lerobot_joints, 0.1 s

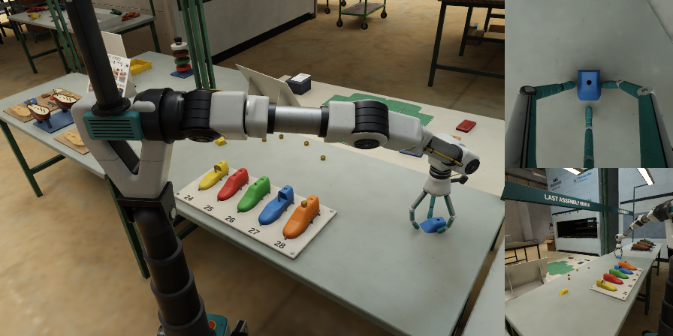R joints 45 87 -99 42 -45 55 -46, 242 -835 14, 0 0 -100, -97 24 0, 62, tips 0 -38 199, 33 19 199, -33 19 199. Torso joints 495. Base. Camera -789 -514 954, 80 19 -57, 17 -98 -10
{"j1.pos": 44.7, "j2.pos": 87.3, "j3.pos": -99.3, "j4.pos": 41.8, "j5.pos": -45.1, "j6.pos": 55.2, "j7.pos": -46.1, "grip.pos": 36, "thumb_x.pos": 0.0, "thumb_y.pos": -37.8, "thumb_z.pos": 199.1, "index_x.pos": 32.5, "index_y.pos": 18.7, "index_z.pos": 199.0, "middle_x.pos": -32.5, "middle_y.pos": 18.8, "middle_z.pos": 199.4, "t1.pos": 494.6, "forward.pos": 0.0, "left.pos": 0.0, "turn_left.pos": 0.0}

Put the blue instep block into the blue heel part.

{"j1.pos": 44.6, "j2.pos": 87.2, "j3.pos": -99.4, "j4.pos": 41.8, "j5.pos": -45.0, "j6.pos": 55.0, "j7.pos": -46.1, "grip.pos": 29, "thumb_x.pos": 0.0, "thumb_y.pos": -31.8, "thumb_z.pos": 199.1, "index_x.pos": 27.3, "index_y.pos": 15.6, "index_z.pos": 198.9, "middle_x.pos": -27.3, "middle_y.pos": 16.0, "middle_z.pos": 199.4, "t1.pos": 494.7, "forward.pos": 0.2, "left.pos": 0.0, "turn_left.pos": 0.0}
